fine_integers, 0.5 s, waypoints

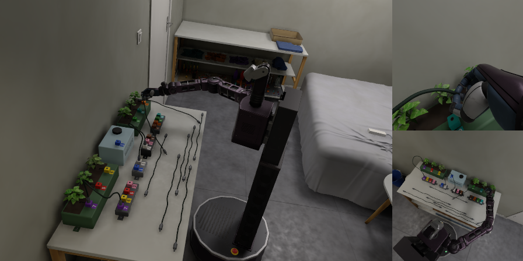R 747 -94 159, 36 81 -46, 91 -41 0, 0, tips 14 31 90, 16 44 91, 5 38 53, -9 36 47, -18 35 42. Base. Camera -76 1330 1075, 25 -79 -57, -92 -37 12
74743,-9405,15901,-19149,-12417,-11704,0,1404,3090,8979,1591,4404,9140,541,3777,5256,-857,3637,4666,-1849,3530,4221,0,0,0

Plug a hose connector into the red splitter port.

75001,-8793,15518,-18992,-12208,-11985,0,1504,3890,8679,1691,3604,8740,541,3781,5251,-867,3657,4663,-1790,3450,4288,2,5,-2
